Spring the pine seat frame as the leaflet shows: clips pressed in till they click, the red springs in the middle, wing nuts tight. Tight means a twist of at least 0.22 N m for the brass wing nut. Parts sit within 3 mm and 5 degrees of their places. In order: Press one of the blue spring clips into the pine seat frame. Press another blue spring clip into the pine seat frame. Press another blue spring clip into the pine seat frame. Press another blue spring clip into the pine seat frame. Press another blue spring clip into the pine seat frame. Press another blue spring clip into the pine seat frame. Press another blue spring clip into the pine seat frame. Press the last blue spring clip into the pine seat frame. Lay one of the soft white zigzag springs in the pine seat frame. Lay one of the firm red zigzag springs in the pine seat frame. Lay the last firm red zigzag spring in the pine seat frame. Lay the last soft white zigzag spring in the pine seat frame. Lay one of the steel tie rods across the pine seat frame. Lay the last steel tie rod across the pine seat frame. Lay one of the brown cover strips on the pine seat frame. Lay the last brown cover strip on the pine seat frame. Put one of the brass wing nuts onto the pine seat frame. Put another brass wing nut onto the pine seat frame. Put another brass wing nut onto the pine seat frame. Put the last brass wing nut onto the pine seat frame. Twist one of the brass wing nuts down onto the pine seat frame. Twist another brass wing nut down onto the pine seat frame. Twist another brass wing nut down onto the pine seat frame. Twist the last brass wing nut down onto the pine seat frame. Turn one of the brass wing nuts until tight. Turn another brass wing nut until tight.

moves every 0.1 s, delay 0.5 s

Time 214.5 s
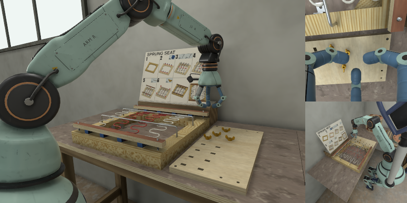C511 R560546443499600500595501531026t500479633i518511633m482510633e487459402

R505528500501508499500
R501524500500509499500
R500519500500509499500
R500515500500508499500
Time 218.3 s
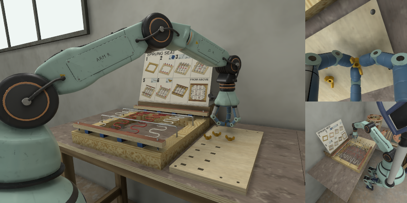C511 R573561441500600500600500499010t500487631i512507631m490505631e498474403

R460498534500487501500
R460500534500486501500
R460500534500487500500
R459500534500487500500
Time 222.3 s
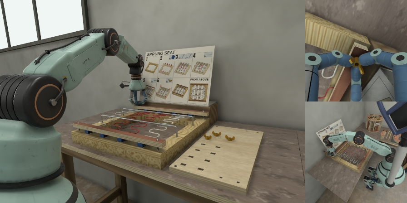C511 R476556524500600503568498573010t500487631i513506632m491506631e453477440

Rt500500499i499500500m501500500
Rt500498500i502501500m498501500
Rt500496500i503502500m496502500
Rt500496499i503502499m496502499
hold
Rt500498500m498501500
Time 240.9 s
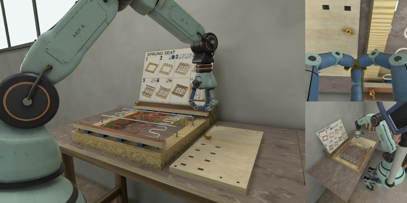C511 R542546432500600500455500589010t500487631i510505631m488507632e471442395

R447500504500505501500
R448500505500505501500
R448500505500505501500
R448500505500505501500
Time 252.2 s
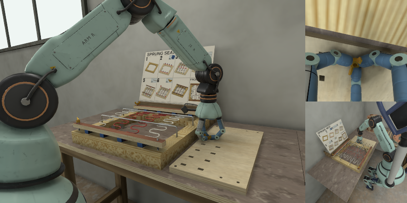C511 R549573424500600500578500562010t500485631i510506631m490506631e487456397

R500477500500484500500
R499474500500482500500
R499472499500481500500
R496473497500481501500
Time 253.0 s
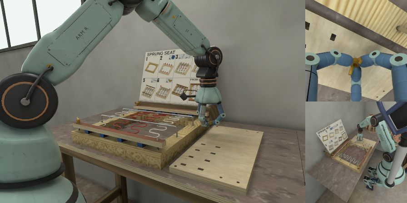C511 R549556423501600500556500583010t500485631i510506631m490506631e480448394

R478496483499482501500
R477499483500481501500i482487483
R478500483500481500500
R477500483499482500500
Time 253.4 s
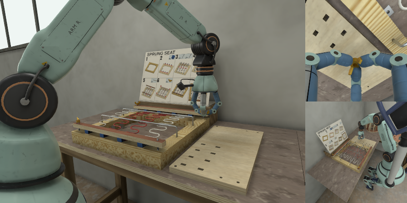C511 R543547419500600501530499595010t500485631i510506631m490506631e473441390

R477499483499482501500
R477500482500481501500
R478500483500481500500
R478500483500482500500
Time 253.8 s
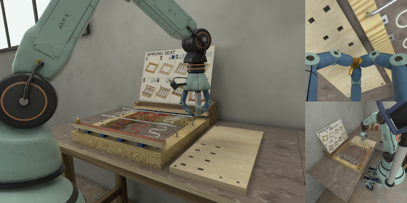C511 R533546412500600500501500600010t500485631i510506631m490506631e465436386

R478500483499482501500
R477500483499481501500
R477500483500481500500
R477500483500484500500
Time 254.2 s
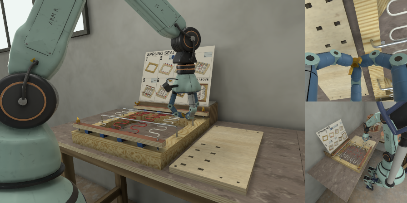C511 R523546404500600500473500596010t500485631i510506631m490506631e457431382

R477500483499487500500
R479502483499492500500
R480504484500497501500
R484508488
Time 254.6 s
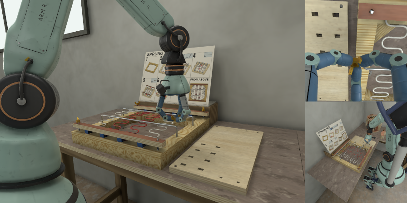C511 R513546397500600500447500585010t500485631i510506631m490506631e448428378

R489511492
R494512496
R498512498
R500511500
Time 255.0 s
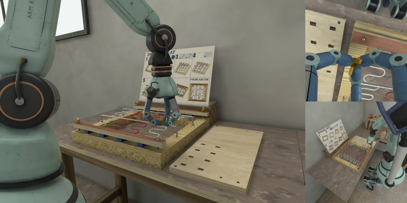C511 R503547389500600500436500577010t500485631i510506631m490506631e440426375

R500509500
hold
R500501500
hold
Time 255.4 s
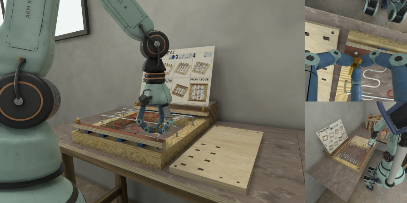C511 R500552387500600500436500577010t500485631i510506631m490506631e441426376

hold
R500501501
R500502501499500499500
R500503500
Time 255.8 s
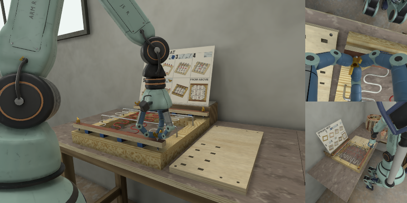C511 R500554387500600500436500577010t500485631i510506631m490506631e444426376

R500504500
R500504500
R500504500500502500500
R500503500500506500500
R500503500500509501500
R500503500500509501500
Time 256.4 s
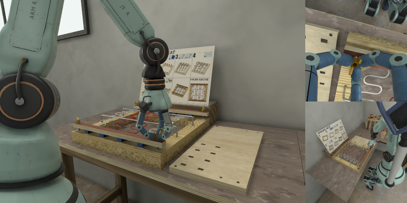C511 R500555387501600499436501577010t500485631i510506631m490506631e444427377

R500502500500509500500
R500500500
R500498500500502500500
hold
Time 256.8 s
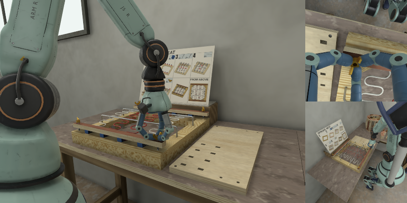C511 R500556387501600499441501581010t500485631i511506631m490506631e445427377

R500498500t500515488i482487482m518489483
hold
hold
R500500500
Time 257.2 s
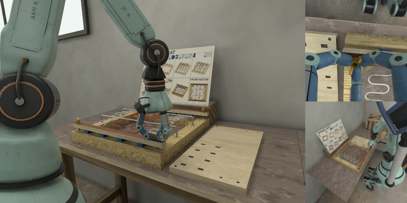C511 R500556387500600499449501586010t500485631i511506631m490506631e445427377

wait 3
Rt500509493i488491490m511493491
Rt500502499i498498499m502499499
Rt500498500i501501500m499501500
Rt500496500i503502500m497502500
Rt500496500i504502500m496502500
hold
Rt500499500i503502500m496502500
hold
R500497500t500500501i502502501m497501501
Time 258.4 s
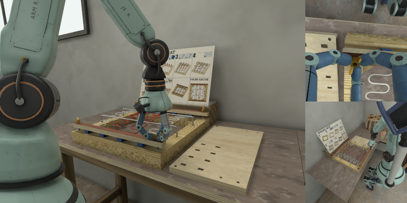C511 R500556387500600499449501586014t500483632i512507632m489507632e445427377

R500489500m498501501
R500483500
R500480500
R500480499
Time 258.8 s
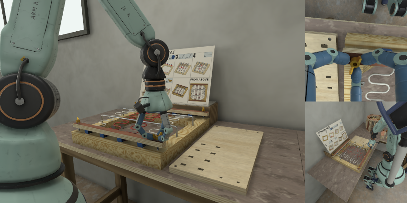C511 R500556387500600499449501586021t500480632i516508632m485509631e445427377

R500484499
R500489500
R500495501
hold
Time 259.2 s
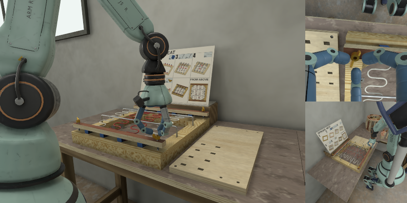C511 R500549387500600499449501586023t500480633i517510633m483510632e439426375

R500500500
hold
Rt500502501i500500501m500500501
Rt500514503i500501508m499500509
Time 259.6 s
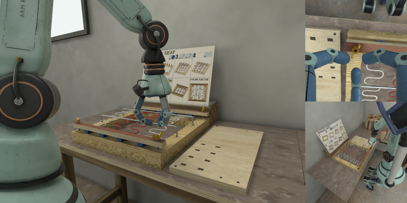C511 R500544387500600499449501586023t500480633i517510633m483510632e435425374

Rt500530506i498502516m498501517
Rt500543501i498503520m498500520
Rt500542491i495501514m502498514
Rt500525491m505496507
hold
Rt500501500m505497499
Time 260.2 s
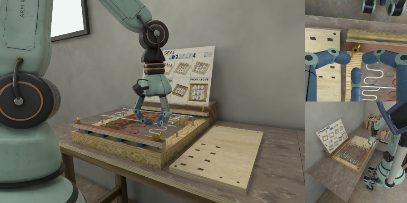C511 R500544387500600499449501586020t500487635i517510637m482510637e435425374

Rt500493505i495496494m506497494
Rt500484510i497495480m505498479
Rt500473515i501496463m502500462
Rt500479509i507501460m495504462
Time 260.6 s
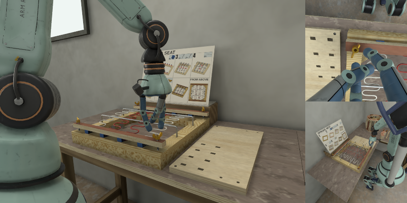C511 R500544387500600499449501586033t500531631i515513655m481510656e435425374

Rt500484507i508505471m493505474
Rt500487506i499503483
Rt500492503i503502497m497503494
Ri502501498
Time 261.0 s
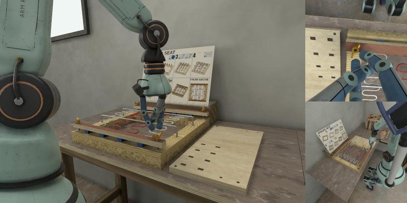C511 R500544387500600499449501586011t500522638i507506643m492504644e435425374

R500499501499500499500i502501499m499501497
R499498504496499498500
R499498508493498496500
R499500512490497494500
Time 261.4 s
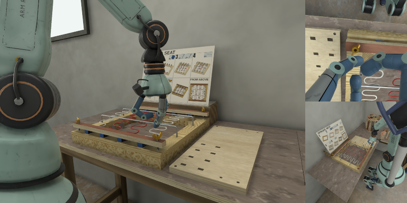C511 R500544387500600499449501586011t500505645i515509609m485508611e435425374

R499504512489497492500
R499509509488497492500
R499513505488497492500
R500513503490497493500
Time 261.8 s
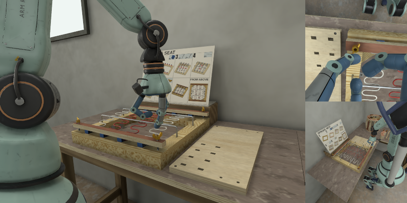C511 R500543388502600495448506585010t500500646i516509608m484509608e434425373

R500510501492498494500
R499508500
R499506500
hold
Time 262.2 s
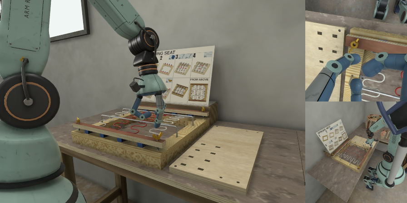C511 R500546392514596478446526580010t500500646i517510609m484509608e438425375

R500501500
hold
hold
R511501494
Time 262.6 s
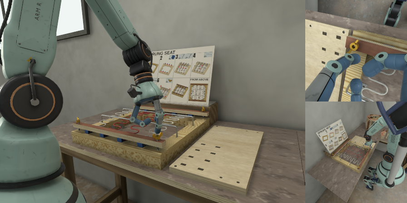C511 R500550392521593469447538576010t500500646i517510609m484509608e441426378

R519501488500499500500
R512501482
R498500477t500497502
R481500483t500496502
R471500495t500496502
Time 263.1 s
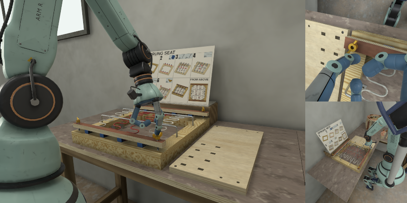C511 R502551391521593469447537576010t500501646i517510609m484509608e442427378

R475500510
R487500521
R507501522t500504498
R522501516
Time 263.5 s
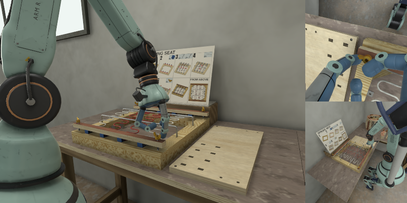C511 R502551384521593470446537575010t500500647i517510609m484509608e440426376

R528500502t500504498
R526500488t500502499
R509501478
R490501478t500497502
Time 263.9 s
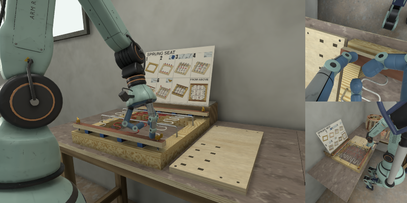C511 R496551390522593469446538575012t500497648i517510609m484509608e439426376

R475500488
R470500502t500497502
R479500515
R496500523500500500500
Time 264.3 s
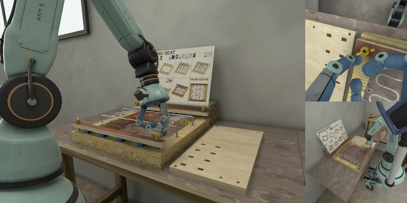C511 R505551386521593469446537576012t500503645i517510609m484509608e443427378

R515501520
R527501510t500504498
R527500495t500503498
R519501481
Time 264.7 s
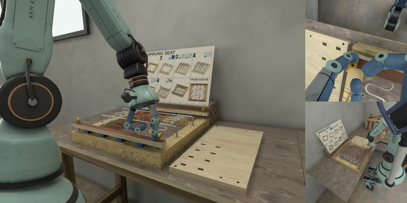C511 R495551386522593469446538575012t500497649i517510609m484509608e437425374

R499501477
R481500482t500496502
R473499496
R473500509t500498501
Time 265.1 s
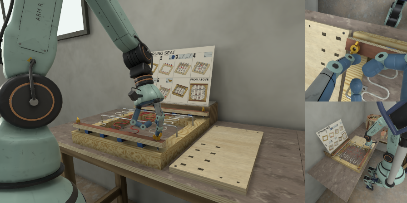C511 R503551390521593469446537575012t500503645i517510609m484509608e443427379

R487501519
R505500523t500504499
R521500515t500505498
R530501503t500505498
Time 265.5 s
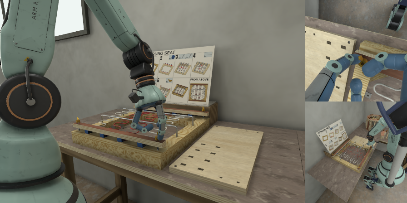C511 R499552384522593470446537575011t500498648i517510609m484509608e438425375

R524501489t500503499
R510501478t500499500
R490500478
R475500487t500497501
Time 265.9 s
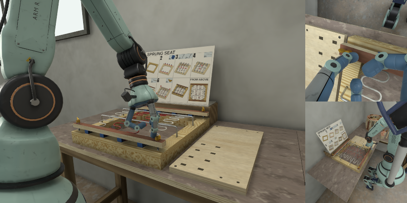C511 R499552391522593469446538575010t500499647i517510609m484509608e441426378

R472500502t500496502
R478500515
R496500522t500502499
R514500521t500504498
